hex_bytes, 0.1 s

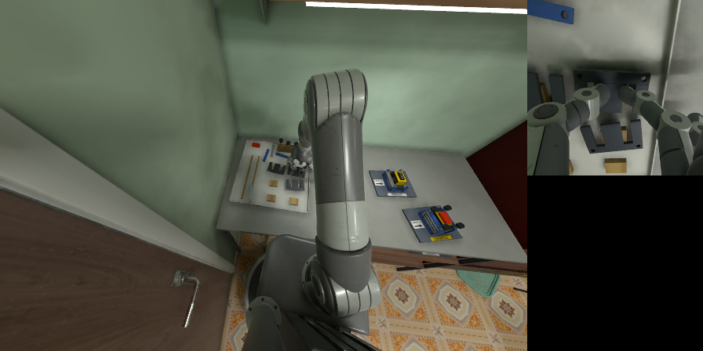R 190 793 544, 0 100 0, 97 0 -25, 8, tips 0 -18 176, 30 108 169, 0 13 178, -30 107 170. Base. Camera 835, 0 85 53, 100 0 0

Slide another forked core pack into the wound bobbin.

8008007F6800800800FFF8008008008007E28128008008008007E2812800800800
